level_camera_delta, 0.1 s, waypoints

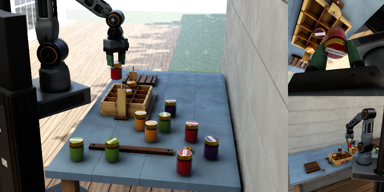R -119 448 1654, 0 100 0, -78 0 -62, 47. Base. Camera 1492, 0 34 94, 100 -1 0

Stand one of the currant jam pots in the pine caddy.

R528521571500494499493 B500500500
